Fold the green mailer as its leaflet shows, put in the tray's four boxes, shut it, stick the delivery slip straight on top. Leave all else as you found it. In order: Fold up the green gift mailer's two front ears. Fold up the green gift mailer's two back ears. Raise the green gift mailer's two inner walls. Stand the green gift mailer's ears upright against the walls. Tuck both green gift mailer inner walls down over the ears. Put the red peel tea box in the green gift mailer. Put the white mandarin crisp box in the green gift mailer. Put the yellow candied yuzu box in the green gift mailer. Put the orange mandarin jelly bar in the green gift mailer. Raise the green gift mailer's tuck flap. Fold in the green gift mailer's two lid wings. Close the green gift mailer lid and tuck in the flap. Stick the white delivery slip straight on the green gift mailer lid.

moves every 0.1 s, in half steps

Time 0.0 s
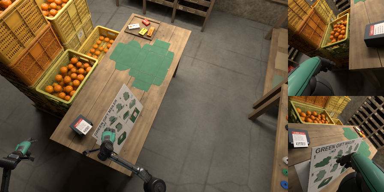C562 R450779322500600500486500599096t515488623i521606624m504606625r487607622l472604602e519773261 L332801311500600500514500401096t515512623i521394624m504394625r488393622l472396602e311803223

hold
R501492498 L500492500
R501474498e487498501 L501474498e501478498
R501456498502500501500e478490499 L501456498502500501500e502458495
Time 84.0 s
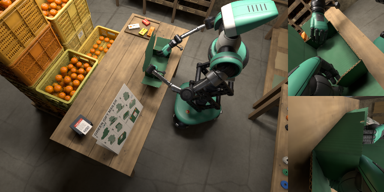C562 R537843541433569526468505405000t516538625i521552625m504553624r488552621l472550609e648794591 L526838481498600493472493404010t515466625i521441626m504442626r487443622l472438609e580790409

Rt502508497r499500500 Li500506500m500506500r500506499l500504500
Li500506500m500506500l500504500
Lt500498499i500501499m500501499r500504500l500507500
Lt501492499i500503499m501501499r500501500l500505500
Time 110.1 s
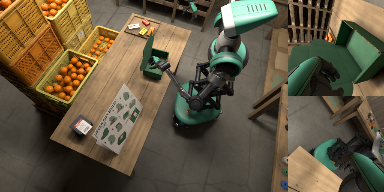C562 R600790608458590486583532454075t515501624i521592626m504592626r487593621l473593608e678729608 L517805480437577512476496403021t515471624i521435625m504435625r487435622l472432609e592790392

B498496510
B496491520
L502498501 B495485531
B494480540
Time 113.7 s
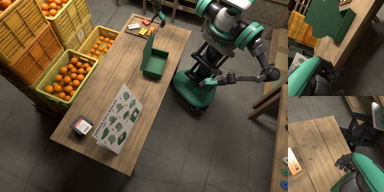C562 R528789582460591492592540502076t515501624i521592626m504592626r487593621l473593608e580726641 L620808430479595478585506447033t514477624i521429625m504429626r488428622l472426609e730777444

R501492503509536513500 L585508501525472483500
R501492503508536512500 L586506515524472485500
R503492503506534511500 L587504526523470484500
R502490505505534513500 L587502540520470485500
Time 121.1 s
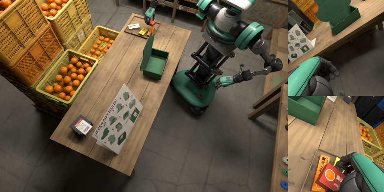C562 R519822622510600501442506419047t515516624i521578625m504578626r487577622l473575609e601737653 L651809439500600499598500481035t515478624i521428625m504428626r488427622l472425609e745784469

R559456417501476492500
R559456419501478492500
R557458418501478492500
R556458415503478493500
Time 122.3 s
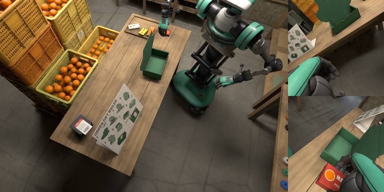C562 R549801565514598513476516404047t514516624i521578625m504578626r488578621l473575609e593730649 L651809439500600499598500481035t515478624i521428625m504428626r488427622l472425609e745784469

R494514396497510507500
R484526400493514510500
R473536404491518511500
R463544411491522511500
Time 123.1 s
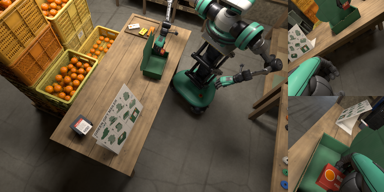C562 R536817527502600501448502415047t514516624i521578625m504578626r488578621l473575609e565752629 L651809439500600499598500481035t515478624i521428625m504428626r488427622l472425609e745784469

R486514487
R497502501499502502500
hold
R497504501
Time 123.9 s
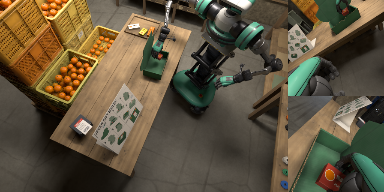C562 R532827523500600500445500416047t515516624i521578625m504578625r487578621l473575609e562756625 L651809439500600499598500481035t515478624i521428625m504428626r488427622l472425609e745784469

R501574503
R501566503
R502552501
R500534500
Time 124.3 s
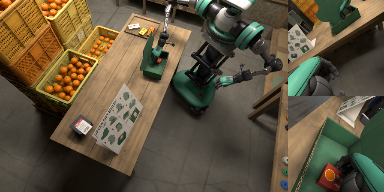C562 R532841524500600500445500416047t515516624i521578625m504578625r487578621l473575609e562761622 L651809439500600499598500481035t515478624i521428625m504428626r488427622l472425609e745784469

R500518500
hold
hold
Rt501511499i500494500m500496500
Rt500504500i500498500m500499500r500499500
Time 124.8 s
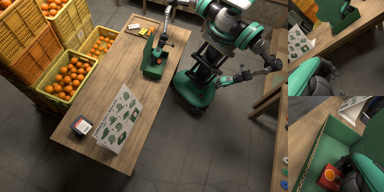C562 R532843524500600500445500416047t515516624i521578626m504578625r487578621l473575609e562763621 L651809439500600499598500481035t515478624i521428625m504428626r488427622l472425609e745784469

R500502500t500499500i500501500m500501500r500501500l500501500
Rt500499500r500502500l500502500
Rt500498500i500502500m500502500r500502500l500503500
Rt500498500i500502500m500502500r500503500l500503500
Rt500494500i500505500m500506500r500506500l500507500
Rt500493500i500507500m500507500r500507500l500511500
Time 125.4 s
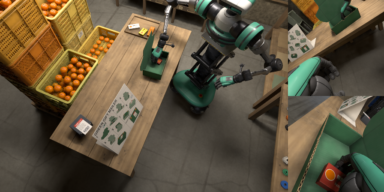C562 R532844524500600500445500416055t515512624i521582626m504582625r487582621l473580609e562763621 L651809439500600499598500481035t515478624i521428625m504428626r488427622l472425609e745784469

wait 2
Rl500501500
R500498500l500501500
hold
R500496500
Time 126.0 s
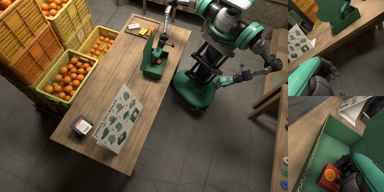C562 R532844524500600500445500416066t515506624i521587626m504587625r487587621l473590609e562763621 L651809439500600499598500481035t515478624i521428625m504428626r488427622l472425609e745784469

R500488500
R500452500
R500414500
R504392500501502498500
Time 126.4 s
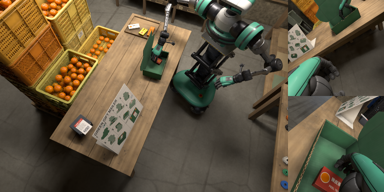C562 R532834524500600499445499416066t515506624i521587626m504587625r487587621l473590609e562759624 L651809439500600499598500481035t515478624i521428625m504428626r488427622l472425609e745784469

R513392501503506493500r500501500
R527398503507514485500
R540406505510520478500t500499500i500501500m500501500r500501500l500501500
R547410508512526474500
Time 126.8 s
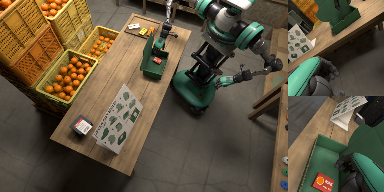C562 R538812524509600503438508422067t515506624i521588626m504587625r487588621l473590609e563753626 L651809439500600499598500481035t515478624i521428625m504428626r488427622l472425609e745784469

R544414513514528473500r500501500
R540418523515530476500
R537424530514530478500i500501500m500501500r500501500l499502499
R528430539515532481500
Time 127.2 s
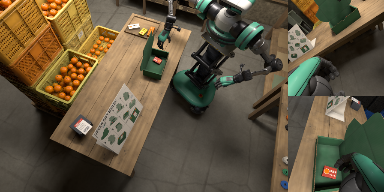C562 R548795529527596508426526438068t515505624i521588626m504588625r487589621l473589609e562749626 L651809439500600499598500481035t515478624i521428625m504428626r488427622l472425609e745784469

R521438545518532484500t500499500r500501500
R515446553519532487500
R508454561518534489500i500501500m500501500
R499462570519536491500
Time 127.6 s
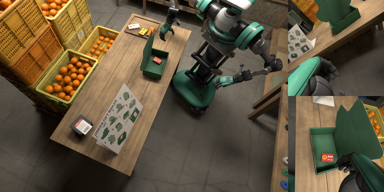C562 R552783540538592512417540460070t515505624i521589626m504589625r487590621l473588609e564745629 L651809439500600499598500481035t515478624i521428625m504428626r488427622l472425609e745784469

R492472575520536496500t500499500r500501500l499504499
R483482582518536499500m500501500
R476490588517534501500t500499500i500501500l500504499
R468500591518534504500l500502499
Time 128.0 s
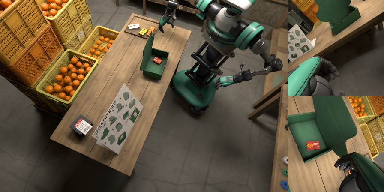C562 R550779557543590512411544488071t515504624i521590626m504590625r487590621l472591608e571741637 L651809439500600499598500481035t515478624i521428625m504428626r488427622l472425609e745784469

R462508593516536507500t500499500m500501500r500501500e548482539
R455516594516536509500e551484538
R451520594515534511500t500498500i500501500m500501500r500501500l499503499e549484533
R447528592514532513500e545480527
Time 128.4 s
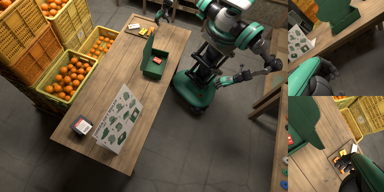C562 R541782577541591511409539516073t515503624i521591626m504591625r487591621l473590609e582737644 L651809439500600499598500481035t515478624i521428625m504428626r488427622l472425609e745784469

R444532589511532514500m500501500r500501500l499504499e538486522
R443534586510532516500
R441538583508532517500i500501499l500502499
R438542579508532517500m500501500
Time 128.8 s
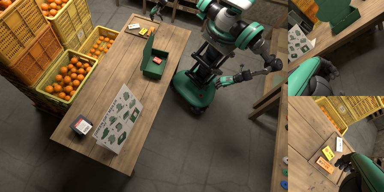C562 R529789596534594508413528540075t515502624i521591626m504592625r487592621l472593608e589734648 L651809439500600499598500481035t515478624i521428625m504428626r488427622l472425609e745784469

R435544576508534517500i500501500
R434546573507534519500
R433548571505534518500
R430550567505534518500
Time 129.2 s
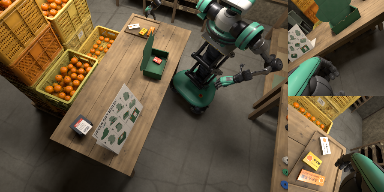C562 R515799612525597505423516562076t515502624i521592625m504592625r487592621l473594607e588734647 L651809439500600499598500481035t515478624i521428625m504428626r488427622l472425609e745784469

R429550560503534519500
R427550555503534519500
R428550548503536517500
R428550542502536516500
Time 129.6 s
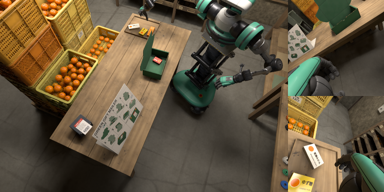C562 R499810624515599502440507580076t515502624i521592625m504592625r487592621l473594607e580738643 L651809439500600499598500481035t515478624i521428625m504428626r488427622l472425609e745784469

R428548533502536516500
R429546525502536516500
R430544519501536513500
R431542511501536513500
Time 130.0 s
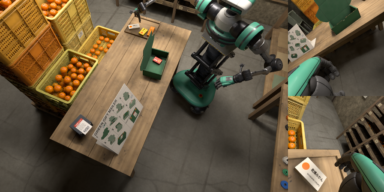C562 R484819631505600500463502593076t515502624i521592625m504592625r487592621l473594607e569746634 L651809439500600499598500481035t515478624i521428625m504428626r488427622l472425609e745784469

R437538502501536512500
R460524497500522509500
R485508495500508504500
R497500497
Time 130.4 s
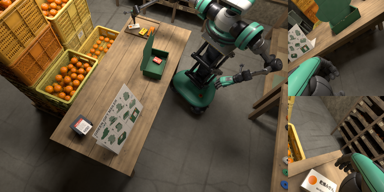C562 R475824631500600500479500598076t515502624i521592625m504592625r487592621l473594607e562753625 L651809439500600499598500481035t515478624i521428625m504428626r488427622l472425609e745784469

hold
hold
hold
hold
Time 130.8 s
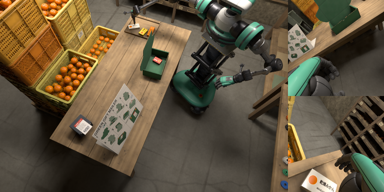C562 R475824631500600500479500598076t515502624i521592625m504592625r487592621l473594607e562753625 L651809439500600499598500481035t515478624i521428625m504428626r488427622l472425609e745784469

R501500498
hold
R501500498
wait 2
R500532496
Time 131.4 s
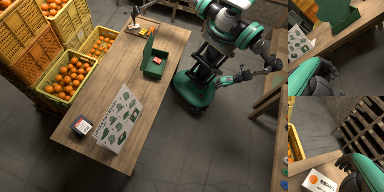C562 R475824631500600500479500598076t515502624i521592625m504592625r487592621l473594607e562754625 L651809439500600499598500481035t515478624i521428625m504428626r488427622l472425609e745784469

R499564493
R499578493
R499572497t500503500i500498500m500497500r500497500l500492502
R501552498500498500500t500506500i500495500m500495500r500495500l500489502
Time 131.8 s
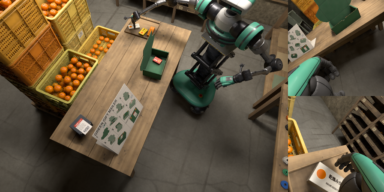C562 R475839629500600500479500598075t515502624i521592625m504592625r487592621l473592608e560760619 L651809439500600499598500481035t515478624i521428625m504428626r488427622l472425609e745784469

R502530501m500495500r500495500e494508489
R502512501t500505500i500495500m500495500r500495500l500494500
Rt500505500i500495500m500495500r500495500l500495500
Rt500505500i500495500m500495500r500495500l500495500
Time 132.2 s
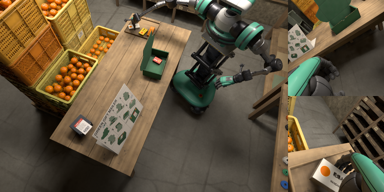C562 R475843629500600500478500598061t515509624i521585625m504585625r487585621l473581609e559761618 L651809439500600499598500481035t515478624i521428625m504428626r488427622l472425609e745784469

Rt500505500i500495500m500495500r500495500l500495500
Rt500504500i500495500m500495500r500495500l500495500
Rt500504500i500495500m500495500r500495500l500495500
Rt500501500i500499500m499500500r500496500l500502500
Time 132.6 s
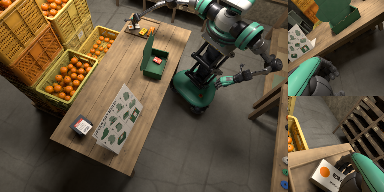C562 R475843629500600500478500598053t515512624i521580626m504580625r487579622l473574609e559761618 L651809439500600499598500481035t515478624i521428625m504428626r488427622l472425609e745784469

Rt500507500i500498500r501500500
Rt501513499i500496500m500499500r500499500
Rt501516498i500494499m500497499
Ri499493499
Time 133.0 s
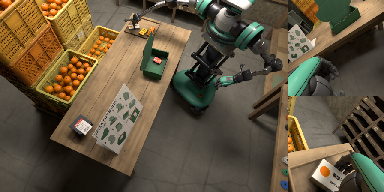C562 R475843629500600500478500598051t516515624i521581626m504581625r487580622l473578609e559761618 L651809439500600499598500481035t515478624i521428625m504428626r488427622l472425609e745784469

Rt500515498i499490499m500494499l500498500
hold
Rr501497500
Ri500491499
hold
R501498503
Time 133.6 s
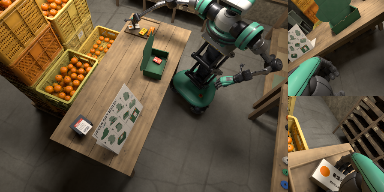C562 R475843629500600500478500598050t516515624i521580625m504579625r488579622l473576609e559761618 L651809439500600499598500481035t515478624i521428625m504428626r488427622l472425609e745784469

hold
R500482500
R501450498
R512428492498498499500
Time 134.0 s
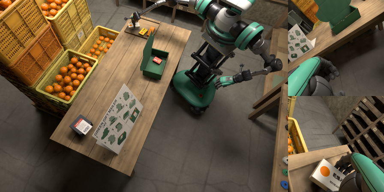C562 R475836629500600500478500598050t516515624i521579625m504579625r488579622l473576609e560759620 L651809439500600499598500481035t515478624i521428625m504428626r488427622l472425609e745784469

R532424482494492493500
R551430470490486489500t499514498
R564432461486482487500
R570434457484480486500
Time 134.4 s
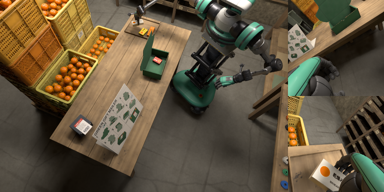C562 R487822622507600493468509594050t515515624i521579625m504579625r488579622l473576609e567749632 L651809439500600499598500481035t515478624i521428625m504428626r488427622l472425609e745784469

R573434456485480484500
R573436454483478484500
R572436452482478485500
R572438452482478485500
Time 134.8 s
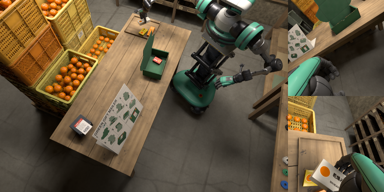C562 R500810614516598485457521588050t515515624i521579625m504579625r488579622l473576609e577740641 L651809439500600499598500481035t515478624i521428625m504428626r488427622l472425609e745784468

R571438451482476485500
R571440449482476485500
R572442447482476487500e537490521
R571444444482476487500
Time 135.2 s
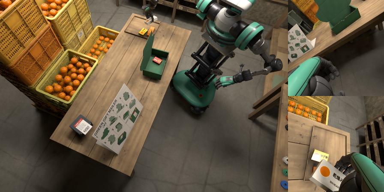C562 R518796602529593477444536574050t515515624i521579625m504579625r488579622l473576609e585736646 L651809439500600499598500481035t515478624i521428625m504428626r488427622l472425609e745784468

R570446442481474489500
R568450436481472489500
R569452430480472491500
R565460424481474494500
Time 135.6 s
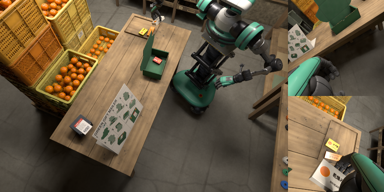C562 R533785588539588472433548557050t515515624i521579625m504579625r488579622l473576609e591734649 L651809439500600499598500481035t515478624i521428625m504428626r488427622l472425609e745784469

R559468417482474496500
R552478409483472499500
R543490401486474502500
R532504396489476506500
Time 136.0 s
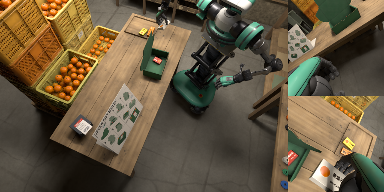C562 R543782569543585471424552538050t515515624i521579625m504579625r488579622l473576609e587736647 L651809439500600499598500481035t515478624i521428625m504428626r488427622l472425609e745784469

R519516395493480510500
R506526395496484514500
R496536397499488517500
R489542403503490519500
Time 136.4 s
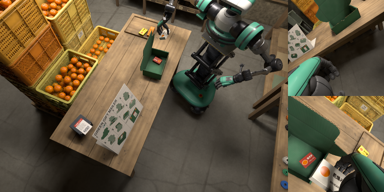C562 R544788547537589475415543529050t515515624i521579625m504579625r488579622l473576609e572742637 L651809439500600499598500481035t515478624i521428625m504428626r488427622l472425609e745784469

R484548405506492520500e425540418
R478550407508494521500e433540410
R473550409510498522500
R470556412511500520500t498514498i501492499m501496500r500497499
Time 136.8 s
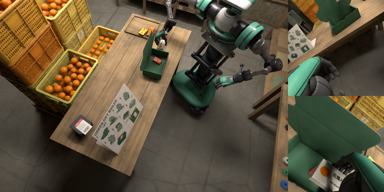C562 R538799528525595483408529528050t515515624i521579625m504579625r488579622l473576609e557751618 L651809439500600499598500481035t515478624i521428625m504428626r488427622l472425609e745784469

R466558414512500523500
R465558416513500524500
R463560417514500522500
R463560417514502522500
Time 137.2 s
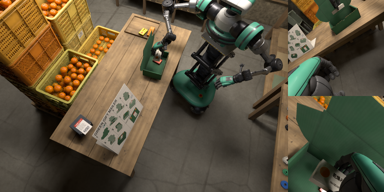C562 R531809512512599491405514529050t514515624i522579625m504579626r488579621l473576609e551759595 L651809439500600499598500481035t515478624i521428625m504428626r488427622l472425609e745784469

R460560418516502523500t501515498r500498500
R469548438514502517500e503516411
R483524470507502510500
hold
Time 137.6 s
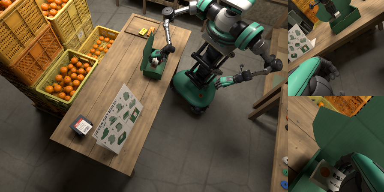C562 R525819499500600500405500531050t514515624i522579625m504579626r488580622l473576609e551763577 L651809439500600500598500481035t515478624i521428625m504428626r488427622l472425609e745784469

R498498505499500502500
hold
R499516502
R499544497
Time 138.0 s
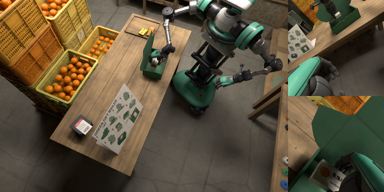C562 R525821500500600500405500531050t514515624i522579625m504579626r488580622l473576609e551764578 L651809439500600499598500481035t515478624i521428625m504428626r488427622l472425609e745784469

R499566497
R501574498t502515498
R501570498
R501564498e509520489
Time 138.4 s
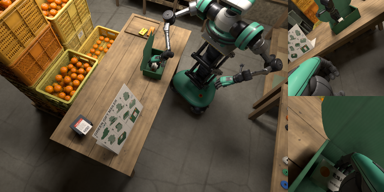C562 R524836499500600500405500531050t515515624i522579625m504579626r488579622l473576609e553770576 L651809439500600499598500481035t515478624i521428625m504428626r488427622l472425609e745784469

R500552500e507514490
R500540500
R501526503
R502510501
